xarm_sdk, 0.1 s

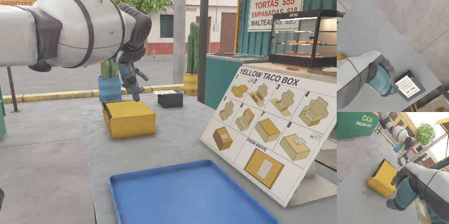R 649 -217 196, 22 13 -97, 4 99 14, 50, tips 21 23 153, 30 93 155, 6 93 154. L 809 276 129, 89 -14 -43, 42 -8 90, 35, tips 21 -30 153, 30 -85 155, 6 -86 155. Base. Camera 465 -1042 374, 33 90 -28, 94 -35 0
right.set_servo_cartesian([648.6, -216.8, 195.6, 171.8, 12.4, 175.6])
right.set_gripper_position(355)
right.move_thumb(21.1, 22.8, 153.3)
right.move_index(29.7, 92.9, 154.8)
right.move_middle(5.8, 93.0, 154.4)
left.set_servo_cartesian([809.5, 276.4, 129.4, 115.4, -0.4, 80.6])
left.set_gripper_position(249)
left.move_thumb(21.0, -30.3, 153.4)
left.move_index(29.7, -85.5, 154.8)
left.move_middle(5.8, -85.5, 154.9)
base.move(0.0, 0.0, 0.0)

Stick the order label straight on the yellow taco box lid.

right.set_servo_cartesian([648.5, -216.6, 195.6, 171.8, 12.4, 175.6])
right.set_gripper_position(356)
right.move_thumb(20.9, 21.9, 153.4)
right.move_index(29.7, 92.9, 154.4)
right.move_middle(5.8, 93.2, 154.4)
left.set_servo_cartesian([824.3, 276.2, 108.4, 115.4, -0.4, 80.6])
left.set_gripper_position(250)
left.move_thumb(21.0, -30.0, 153.4)
left.move_index(29.7, -85.5, 155.0)
left.move_middle(5.8, -85.4, 155.0)
base.move(0.1, 0.0, 0.0)
